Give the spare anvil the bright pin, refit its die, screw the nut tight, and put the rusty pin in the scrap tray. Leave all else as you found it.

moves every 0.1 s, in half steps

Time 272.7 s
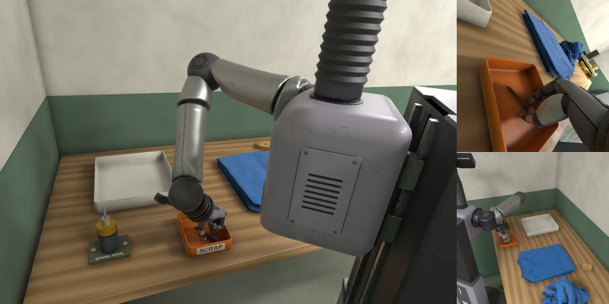C525 R495627397498600502561500579009t513524604i513555605m505537562r492534555e488531426

R500464498
R500442498e521462519
R500424498t500491500i500509500
R502412498t500487500i500513500
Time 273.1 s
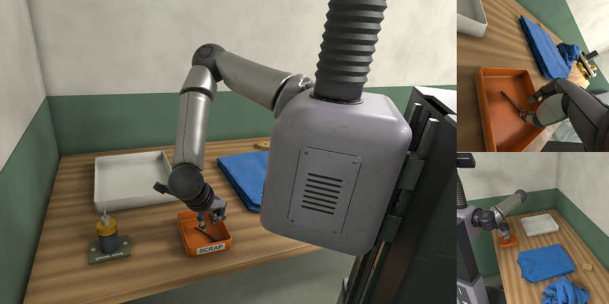C525 R495619397498600501561500579013t513522604i513557605m505537562r492534555e491526429

R500418498
R500432498
R500456498
hold
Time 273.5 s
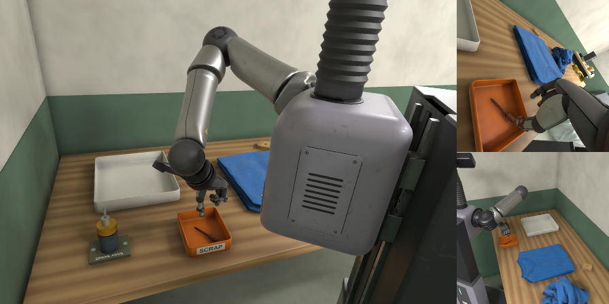C525 R495606397498600501561500579029t513511604i513568605m505537562r492534555e497517431

hold
R500498500
hold
hold
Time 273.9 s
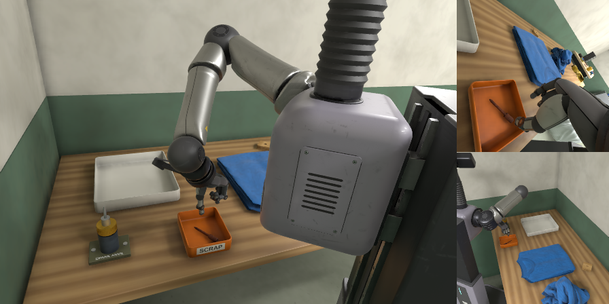C525 R495605397498600501561500579029t513511604i513568605m505537562r492534555e497516431

hold
hold
hold
hold
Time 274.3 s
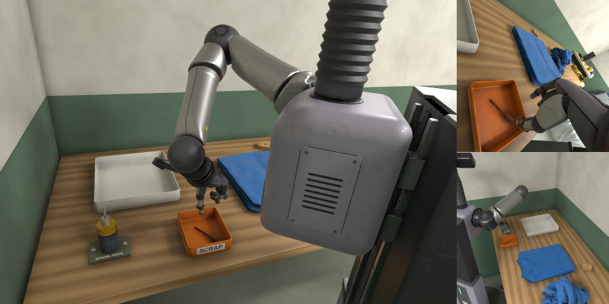C525 R495605397498600501561500579029t513511604i513568605m505537562r492534555e497516431

done
